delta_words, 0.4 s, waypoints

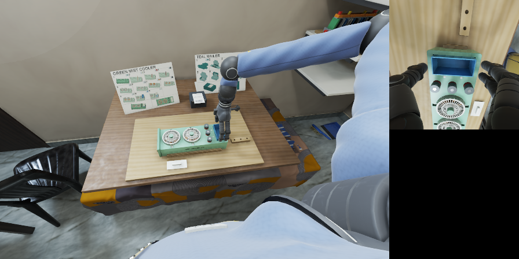R 143 653 555, 0 100 0, 14 0 -99, 121, tips 0 -73 177, 15 71 178, -15 71 178. Base. Head -18 50. Camera 1581, 0 77 64, 100 0 0

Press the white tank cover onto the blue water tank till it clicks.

R up 7 tipaway 0 open 1t500500500i500501500m500501500 B500500500 E499500
